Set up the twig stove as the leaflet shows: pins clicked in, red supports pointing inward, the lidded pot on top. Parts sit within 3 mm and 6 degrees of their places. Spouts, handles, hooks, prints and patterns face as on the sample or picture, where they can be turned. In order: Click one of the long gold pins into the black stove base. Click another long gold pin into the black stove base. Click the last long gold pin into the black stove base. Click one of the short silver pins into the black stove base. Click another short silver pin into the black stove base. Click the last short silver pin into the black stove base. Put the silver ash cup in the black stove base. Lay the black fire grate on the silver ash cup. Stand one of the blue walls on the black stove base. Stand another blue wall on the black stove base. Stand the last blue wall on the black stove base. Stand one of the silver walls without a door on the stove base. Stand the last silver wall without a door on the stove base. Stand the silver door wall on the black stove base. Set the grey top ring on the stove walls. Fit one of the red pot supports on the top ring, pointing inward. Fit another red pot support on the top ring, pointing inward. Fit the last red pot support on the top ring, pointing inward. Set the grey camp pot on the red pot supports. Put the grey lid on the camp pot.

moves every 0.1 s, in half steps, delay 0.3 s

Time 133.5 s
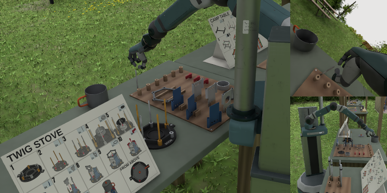C529 R480652589494600507433490574005t517532607i518562608m506543574e557560509

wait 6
R498504500
R496510499
R491520496
R491526496
R491528496500498500500
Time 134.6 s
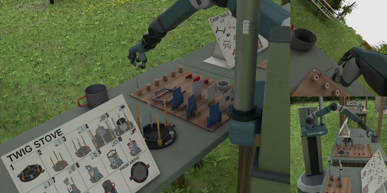C529 R480653590493599508433490574005t517532607i518562608m506543574e557560510

R493524495
R497518496
R498508498
hold
R500500500
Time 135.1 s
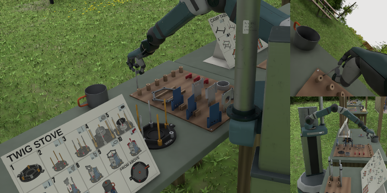C529 R477659589493599507432490573005t517532607i518562608m506543574e555565510

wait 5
Rt500504500i500495500
hold
Ri500495500
Rt500502500i501494500
hold
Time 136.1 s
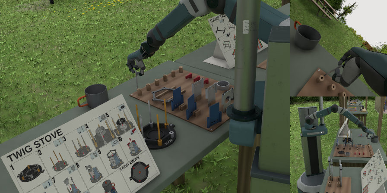C529 R477660589493599508432490573003t517534607i518560608m506543574e555565511

Rt500497500i501494500
Rt500499499i500499499
Rt500501498i500499498m500500497
Rt501503498
Rt501505499i501497499m500500497
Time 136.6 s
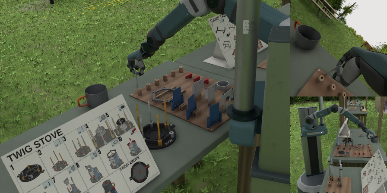C529 R477660589493599508432490573000t517535607i519553609m506543574e555565511

Rt501504499m500500497
Rt500503499m500500497
Rm500500497
Ri500497498m500500497
Rm500500497
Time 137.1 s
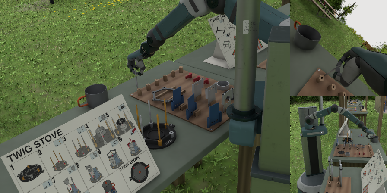C529 R477660589493599508432490573000t518537606i520553608m506544570e555565511

R500496500
R500490500
R502478500
R502462498
R505446493
